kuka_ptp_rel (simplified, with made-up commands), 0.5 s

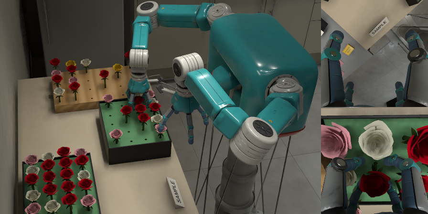R joints 63 55 -70 117 76 -84 32, 389 -206 74, 1 1 -100, 74 67 1, 49, tips 0 -31 123, 30 0 123, 0 31 123, -30 0 123. L joints 86 68 -55 123 -69 101 -13, 350 227 305, 0 0 -100, 0 -100 0, 126, tips 0 73 123, 73 0 123, 0 -73 123, -73 0 123. Torso joints 511. Base. Camera 752 1315 1259, -23 -76 -61, -96 26 3

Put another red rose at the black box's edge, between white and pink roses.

R: PTP_REL {A1 1.58, A2 0.74, A3 1.39, A4 0.96, A5 2.33, A6 -1.57, A7 0.38}
R: GRIP(53.8)
R: SET_middle({middle_x 0.0, middle_y -0.9, middle_z 0.2})
